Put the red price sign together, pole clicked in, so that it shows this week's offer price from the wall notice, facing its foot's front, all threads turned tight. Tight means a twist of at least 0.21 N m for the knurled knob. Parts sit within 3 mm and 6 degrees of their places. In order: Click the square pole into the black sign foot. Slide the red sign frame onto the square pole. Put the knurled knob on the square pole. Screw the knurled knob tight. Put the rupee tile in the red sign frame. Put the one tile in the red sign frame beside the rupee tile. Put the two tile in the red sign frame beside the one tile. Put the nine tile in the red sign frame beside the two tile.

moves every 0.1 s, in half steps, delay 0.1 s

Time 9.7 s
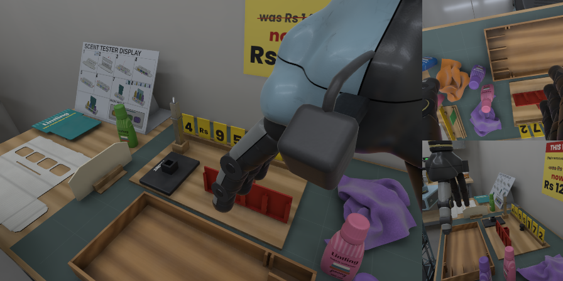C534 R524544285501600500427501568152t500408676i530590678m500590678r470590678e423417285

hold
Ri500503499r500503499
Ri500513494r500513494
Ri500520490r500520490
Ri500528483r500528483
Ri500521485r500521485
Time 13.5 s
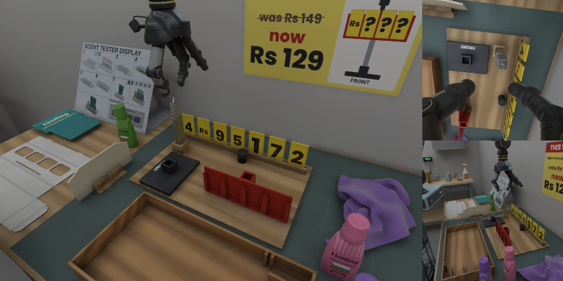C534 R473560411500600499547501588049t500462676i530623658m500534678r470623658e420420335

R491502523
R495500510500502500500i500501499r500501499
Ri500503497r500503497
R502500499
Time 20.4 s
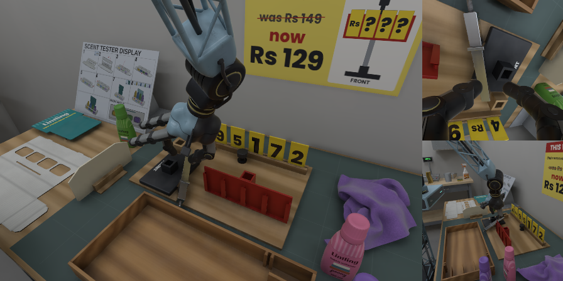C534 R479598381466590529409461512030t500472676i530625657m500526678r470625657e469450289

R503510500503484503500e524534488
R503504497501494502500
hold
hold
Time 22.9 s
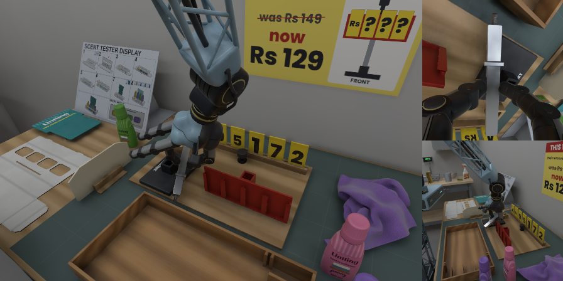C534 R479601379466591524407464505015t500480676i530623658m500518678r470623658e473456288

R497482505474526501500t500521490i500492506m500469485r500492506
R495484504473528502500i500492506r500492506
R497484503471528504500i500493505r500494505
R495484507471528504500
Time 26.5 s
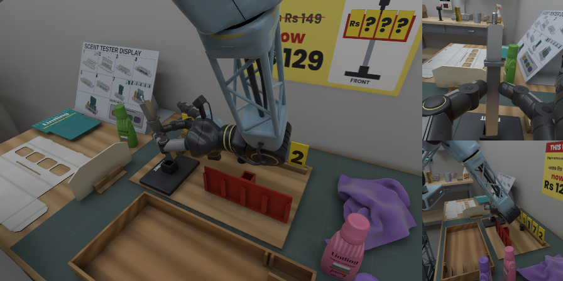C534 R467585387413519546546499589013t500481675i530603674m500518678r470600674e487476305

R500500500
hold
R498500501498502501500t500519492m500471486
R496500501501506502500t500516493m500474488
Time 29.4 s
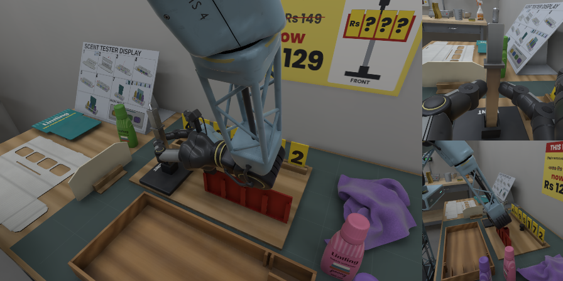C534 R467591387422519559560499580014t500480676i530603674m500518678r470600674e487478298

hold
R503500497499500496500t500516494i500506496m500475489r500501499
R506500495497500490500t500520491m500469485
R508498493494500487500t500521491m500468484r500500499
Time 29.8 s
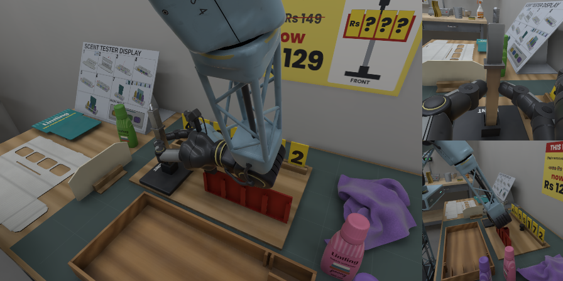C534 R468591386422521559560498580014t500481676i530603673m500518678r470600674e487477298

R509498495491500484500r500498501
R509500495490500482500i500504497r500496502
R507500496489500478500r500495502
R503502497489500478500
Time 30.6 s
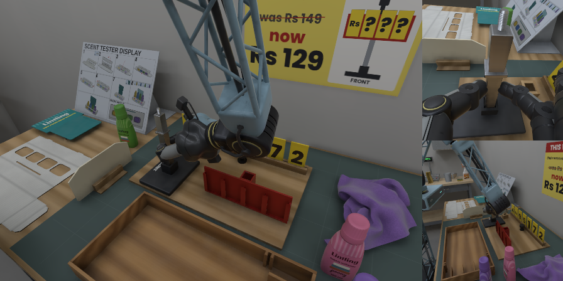C534 R469592385432550554559494580013t500481676i530602674m500518678r470595676e477460303

R500506500492500488500
R500510500
R500510500
R500510500
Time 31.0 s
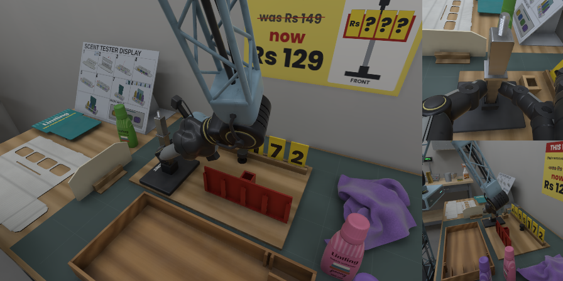C534 R469594385435556552559494580013t500481676i530602674m500518678r470595676e474456306

R500508500
R500510500
hold
R498512501
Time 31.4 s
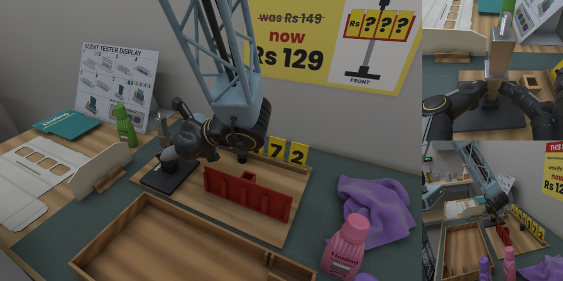C534 R469595385435556552559494580013t500481675i530602674m500518678r470595676e475457306

hold
R500504500e497498508
R500500500
R500498500
R500496500
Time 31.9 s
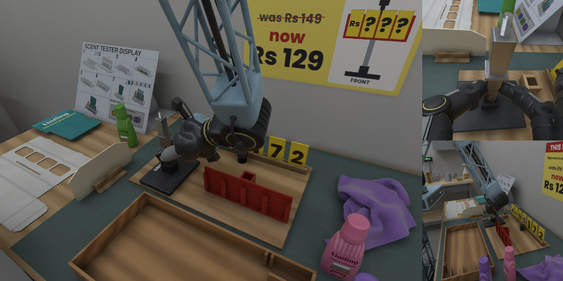C534 R469595385435556552559494580013t500481675i530602674m500518678r470595676e474457306

hold
hold
R500498500502498499500t500512496i500503498m500482493
Rt500501500i500501500m500498500
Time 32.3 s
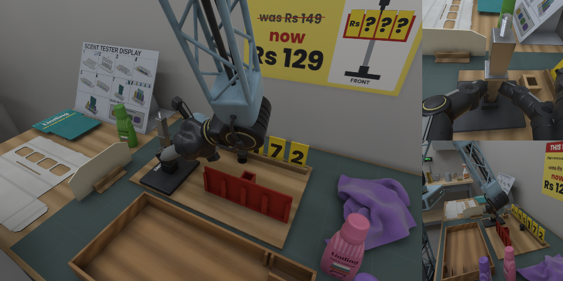C534 R469595385435556552559494581013t500481676i530602674m500518678r470595676e474456306

Rt500499500m500501500
Ri500501499
Rt500500499m500500499
R500498500499500498500t500499499i500498501m500500499
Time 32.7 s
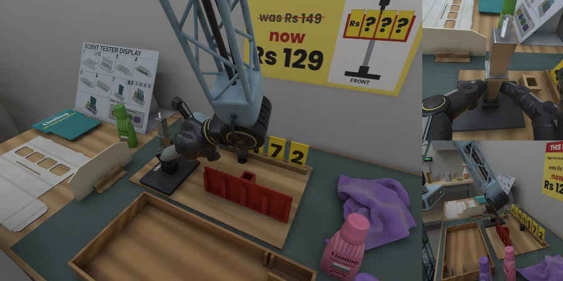C534 R470594385435556551558493581018t500479676i530602674m500520678r470595676e474456306

R506490495495500494500t500495499i500505497m500504499r500505497
R515482490491500489500t500491500i500513491m500508500r500516491
R528478484488500484500t500489500i500514490m500511500r500517491
R541480478486500478500t500488500i500513490m500511500r500521487
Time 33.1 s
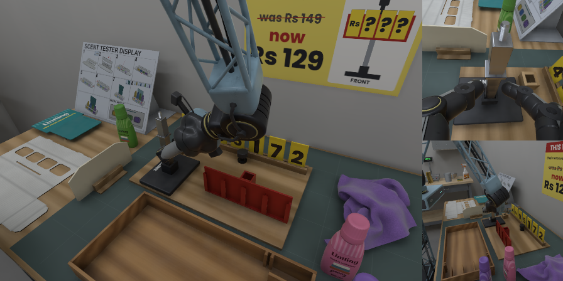C534 R472592384438562549558494581029t500473676i530609669m500525678r470604671e471453307

R553484470482500473500t500491500i500512491m500508500r500515489
R559486465478498471500i500509493r500510492
R562488465477498470500r500505495
R562492465478498469500i500502498
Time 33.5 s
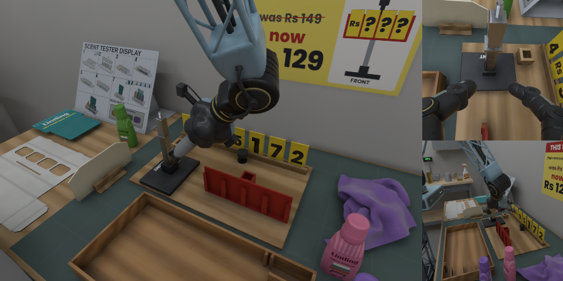C534 R484589377452578539557494582048t500464676i530623658m500535678r470622659e462443311

R564494464477498467500
R564494464477498467500i500503497r500501499
R563496466477498467500
R564498464478498466500r500501500
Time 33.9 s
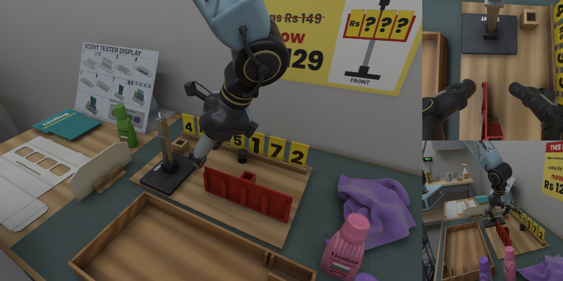C534 R498588369471592526555494583049t500463676i530622659m500535678r470624657e453436316

R564498464478498466500i500504496
R559500465478498469500
R552500471481500472500
R541500478485500476500
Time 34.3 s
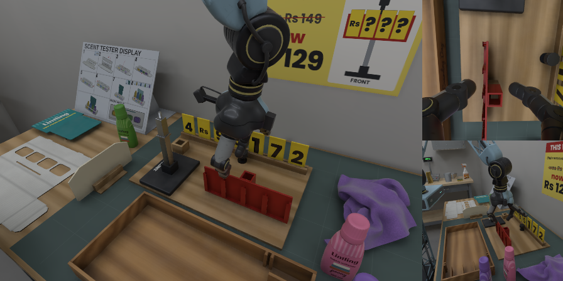C534 R511588361492599512553494585049t500463676i530622659m500535678r470625657e447432323

R528500484488498484500
R519502489492498488500
R513502494495500491500
hold
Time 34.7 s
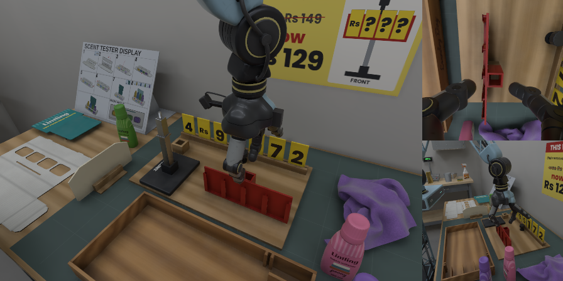C534 R517588357503600505552494585049t500463676i530622659m500535678r470625657e445431327

hold
hold
hold
hold
R500514500t500498500m500502500
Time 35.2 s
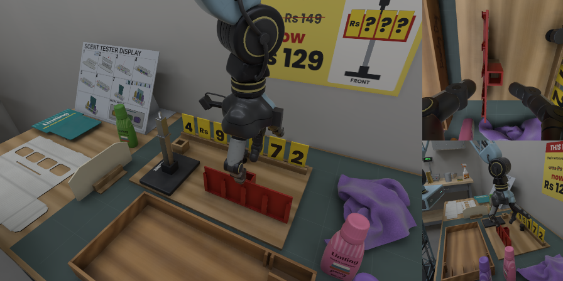C534 R517588357504600504552494585049t500463676i530622659m500535678r470625657e444431328

R502528499
R500540500
R500544500500498503500
R500544500
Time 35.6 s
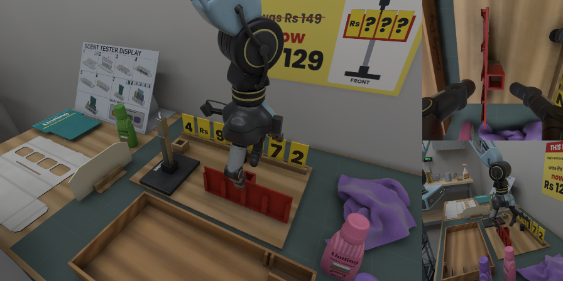C534 R518593357504600504552495585052t500462676i530622659m500536678r470625657e447434329

R503538500
R498530501
R498520501
R499512498
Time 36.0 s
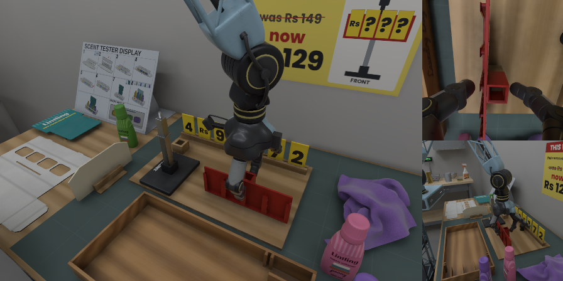C534 R518601357502600504551495586052t500461676i530622659m500537678r470625657e453438331

hold
hold
hold
Rt500501500i500503497m500499500
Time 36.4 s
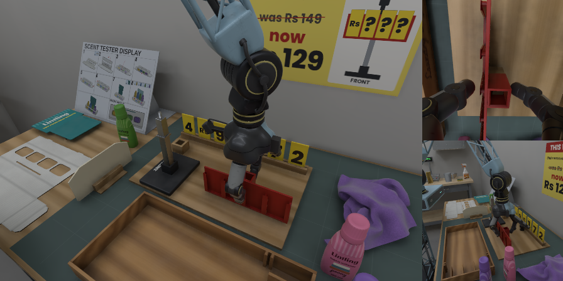C534 R517602357503600504551495586052t500461676i530622659m500537678r470625657e453439331

Rt500505500m500495500
hold
Ri500503497m500495500
Rt500504500m500495500
Rt500504500m500496500
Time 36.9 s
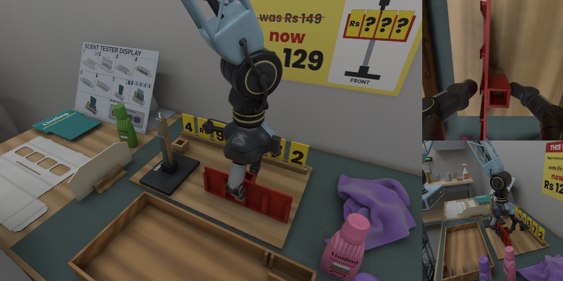C534 R518602357503600504551495586043t500465676i530621660m500532678r470625657e453439331

Rt500504500m500495500
Rt500504500m500501500
Rm500495499
Rt500510497i500501499m500483494r500497503
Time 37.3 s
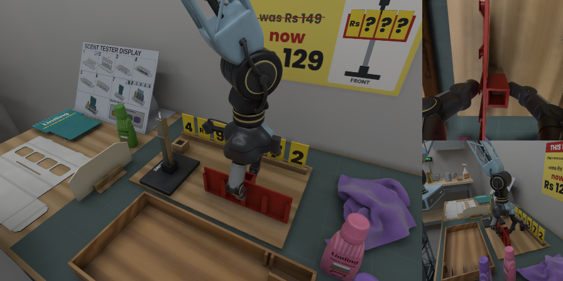C534 R518602357503600504551495586038t500469676i530621661m500530678r470625657e453439331

Rt500517494i500497502m500470489r500493506
Rt500520493i500494505m500468487r500491508
R500496500t500520493i500494505m500468488r500492506
R500482500i500495503r500492506
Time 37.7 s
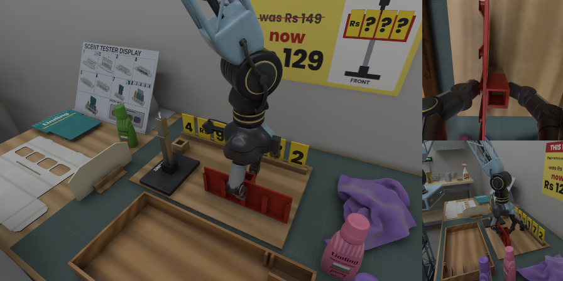C534 R518603357503600504551495586034t500470675i530615666m500528677r470619662e453439331

R500462500i500496503r500493505
R498442501i500496502
R498426501500502500500i500495503
R493412504500514500500
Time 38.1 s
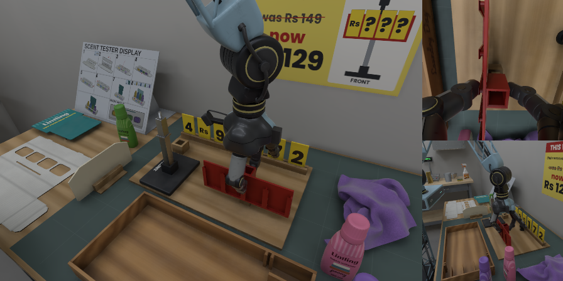C534 R518595357503600504551495586034t500470675i530609669m500527677r470607671e449435329

R484404509500528500500i500495503r500502499
R464408520498544501500
R447420533498556501500
R435430541497562503500i500497501
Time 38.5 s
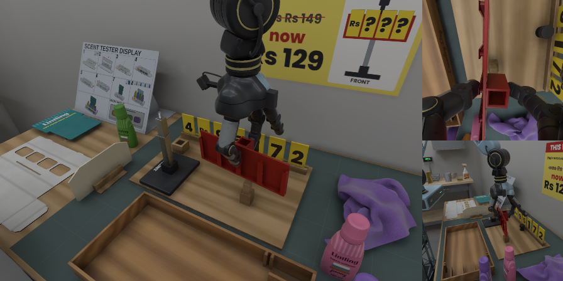C534 R514576359504600504567495574034t500470675i530603673m500527677r470607671e435425329

R429436543497562503500
R424442544498562501500i500498501
R423446545498560501500i500496502
R420450545500560503500
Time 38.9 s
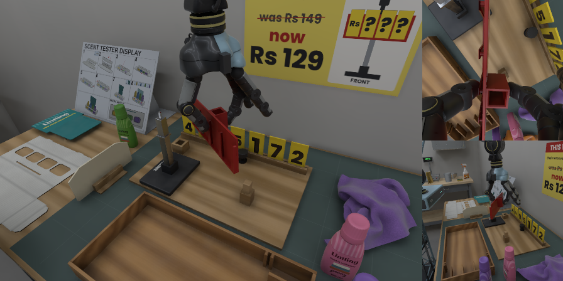C534 R499562368504600502593495537034t500470675i530600674m500527677r470608670e416418331

R420454548500560503500
R420458548500560503500
R420464548498558501500
R427474544498554501500
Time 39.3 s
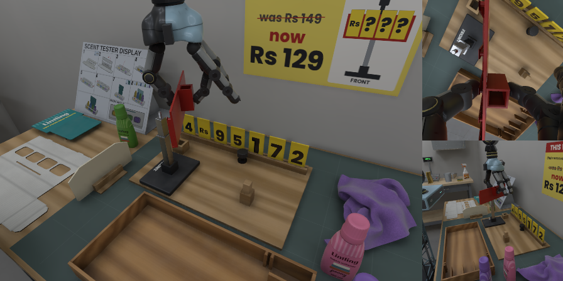C534 R482552378504600500600496493034t500470675i530597676m500527677r470608670e402413330

R433486539500548503500
R448500529500536503500
R464510520501526502500
R481516514501520502500
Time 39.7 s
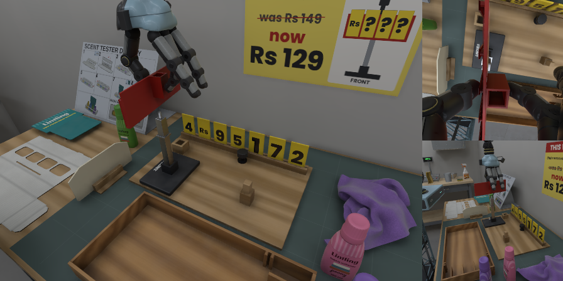C534 R468549386503600499591497459034t500470675i530597676m500527677r470608670e394411329

R490518506501514502500
R496512501501508502500
hold
R502500499
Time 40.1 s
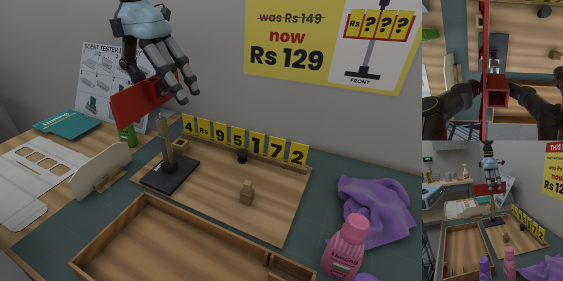C534 R465553388502600499586498449034t500470675i530597676m500527677r470608670e395412330

hold
hold
hold
R500510500
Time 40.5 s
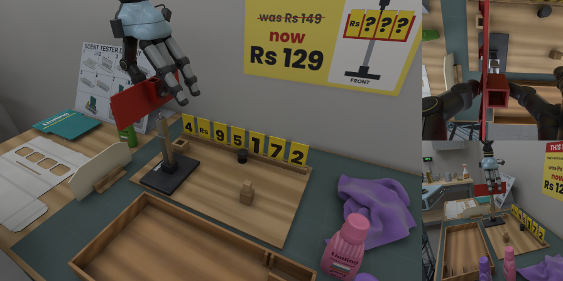C534 R465553388502600499586498448034t500470675i530597676m500527677r470608670e395412330

R500522500503498500500
R499538498
R499544498
R500540500
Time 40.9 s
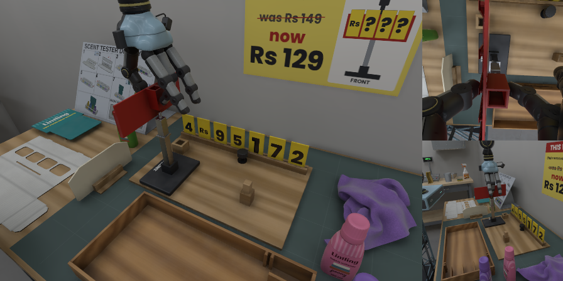C534 R465559388502600500586499449034t500470675i530597676m500527677r470608670e396412333

R500530500
R500522497
R500520500
R501524502
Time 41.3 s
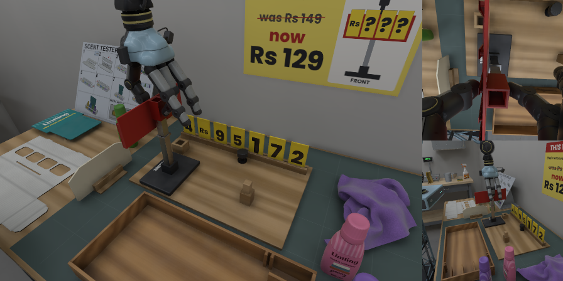C534 R465565388502600500586499449034t500470675i530597676m500527677r470608670e400414337

R500530500
R499536498
R499540498
R500532500
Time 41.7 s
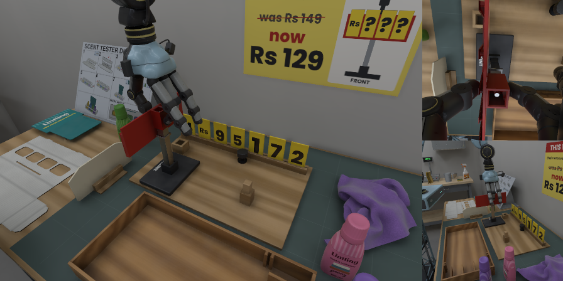C534 R465572388502600500586499449034t500470675i530597676m500527677r470608670e403416341

R500522500
R500514500
R500510500
hold
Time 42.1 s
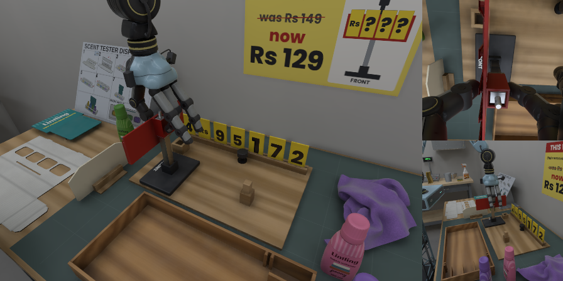C534 R465577388502600500586499449034t500470675i530597676m500527677r470608670e405418344

hold
R500500500
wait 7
R500502500t500514496i500499500m500478493
R500504500500498500500t500504499m500493499
Rt500499500i500501500m500500501
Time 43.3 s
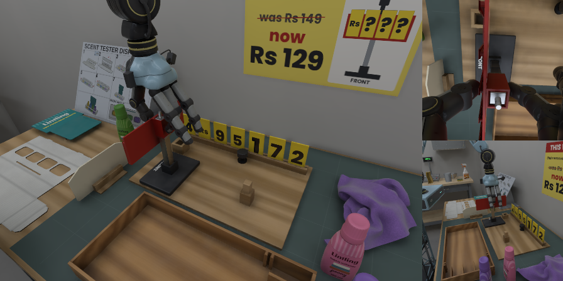C534 R465577388502600501586499449034t500470675i530596676m500528678r470608670e405418345

Ri500501500m500501500
Rt500499500
R502500499t500499500m500500499
R502482499t500497500m500502500
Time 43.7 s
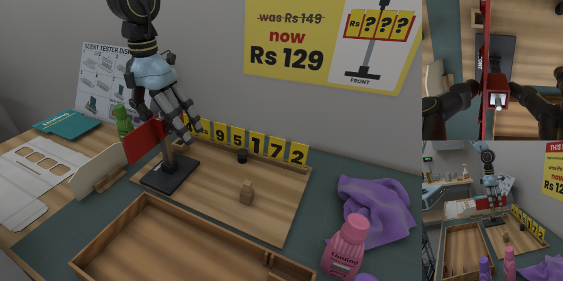C534 R465578388502600500587499450038t500468675i530597676m500530678r470608670e406418345

R500462500500502500500t500493500i500510494m500507500r500506496
R500440500t500492500i500516491m500507500r500508494
R500430500500494500500t500495500i500520487m500505500r500508494
R507438502498470501500i500515489r500508494
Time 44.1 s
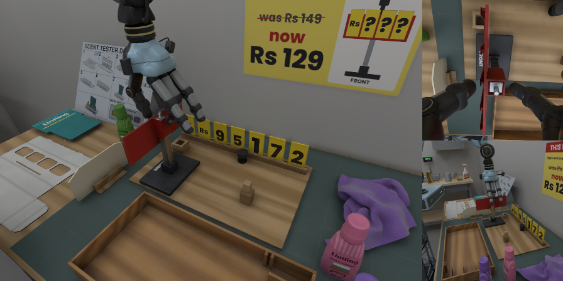C534 R465568388502600501586498450051t500462675i530609669m500536678r470613666e402416340

R515454503496444501500i500511491r500509492
R526466506494432502500i500508494r500507494
R532472507494430502500i500505496r500505496
R538478507496430501500
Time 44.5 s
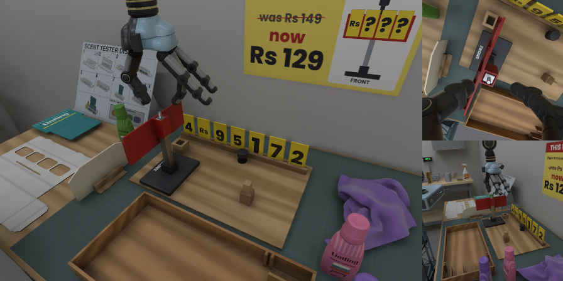C534 R469558389502600499599498488052t500461675i530623658m500537678r470621661e400414334

R542484509494430500500i500501499r500503497
R542490509496430498500
R542494509496430498500
R543496507496430498500
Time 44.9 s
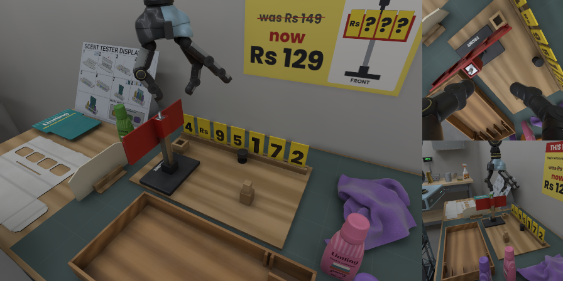C534 R478555391504600497592498540052t500461675i530624657m500537678r470624657e405415335

R543498507497430497500
R545502509499430496500
R543504507498430494500
R543508507498430494500
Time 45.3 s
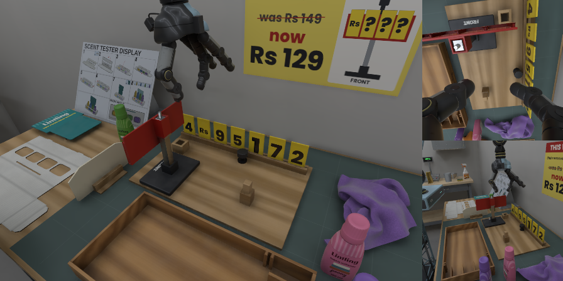C534 R487555393508600497559498580052t500461675i530625657m500537678r470625657e410417336

R541510507499430496500
R542512506500432494500
R542514506500432494500
R539518506502430496500
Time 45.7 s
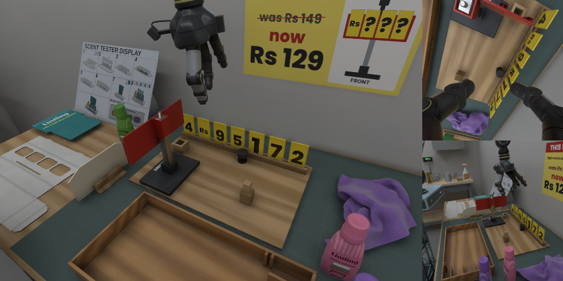C534 R496557394512599501512498599052t500461675i530625657m500537678r470625657e416419335

R539522506503430495500
R538522504503430495500
R535526504503430495500
R536528506505430496500
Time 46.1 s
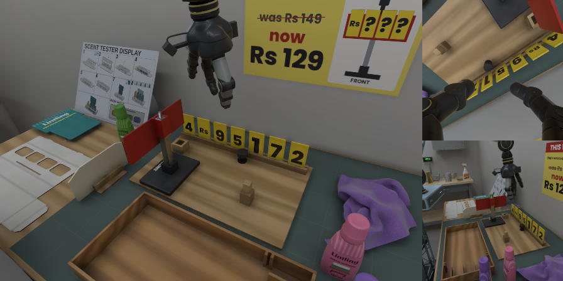C534 R504562396513599508460498592052t500461675i530625657m500537678r470625657e425422332

R534532503505430496500
R531532502506430498500
R528536505506432498500
R531546505506442498500
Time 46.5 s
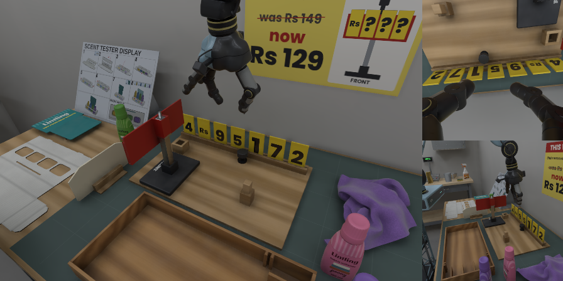C534 R511569397509598517419497559052t500461675i530625657m500537678r470625657e438427325

R534560505504454499500
R532580507503474500500
R528592505503492500500
R518586503
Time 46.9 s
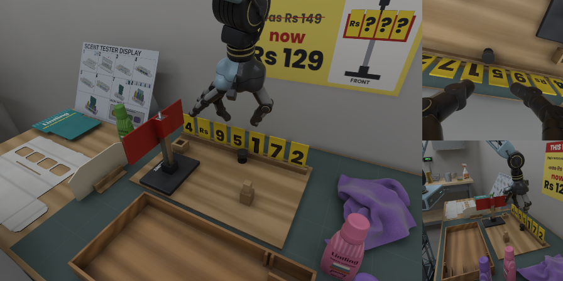C534 R518583398504598520406496534052t500461675i530625657m500537678r470625657e454437321

R508568501
R501548502
R500534500
R500518500
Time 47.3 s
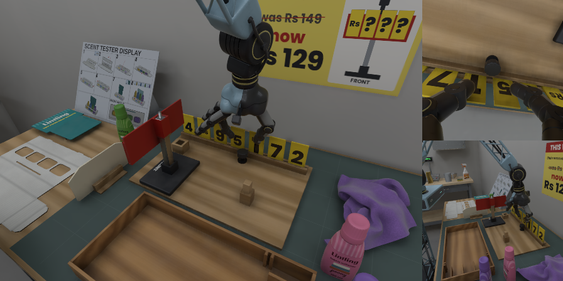C534 R520597398504598521406496534052t500461675i530625657m500537678r470625657e463446324

hold
R499500498
R499500498
R500502500t500501500m500498500
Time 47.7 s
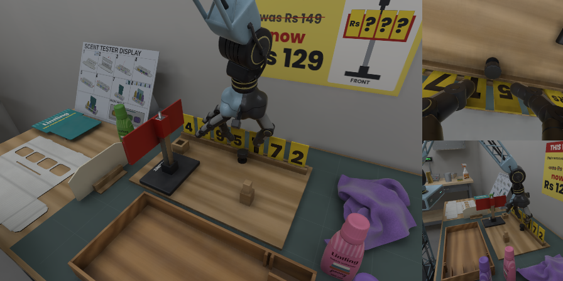C534 R520599398504598521406497535052t500461675i530625657m500537678r470625657e464447325

R499518498t500500501m500499500
R496534498t500505499i500498502m500491498r500498502
R497544500t500501500i500501500m500499500r500501500
R497542500m500500501
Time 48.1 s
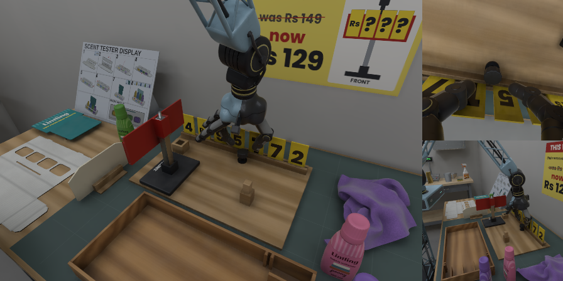C534 R520603398504598521406497535046t500463675i530624657m500532677r470624657e465449326

R499536498500500497500t500507499i500498501m500491498r500498502
R500526500t500501500i500499500m500500501r500499500
R498514501t500503500m500496499
R500504500t500499501i500505496m500505501r500502498
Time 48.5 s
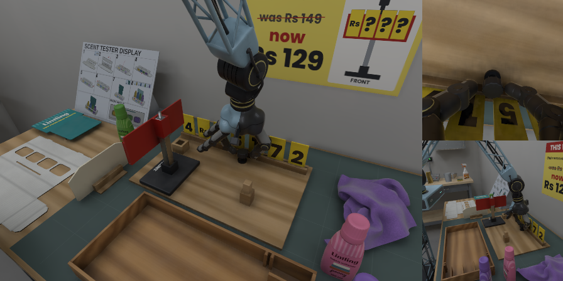C534 R520610398505598521406497535040t500466675i530620661m500529677r470622659e468453328

Ri500505496r500503497
Rr500503497
Rt500501500i500503497m500499500r500504496
Rt500505500m500496500
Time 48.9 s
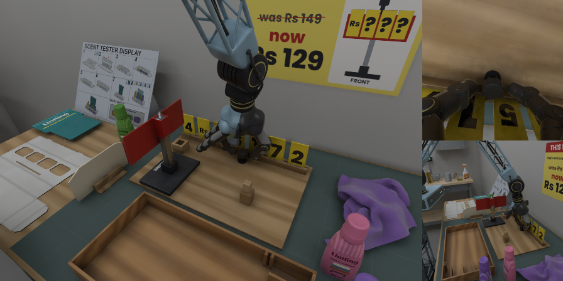C534 R520610398505598521406498535044t500465676i530623658m500533678r470619662e468453328

hold
Rt500505500m500496500
Rt500505500m500496500
Rt500505500m500496500
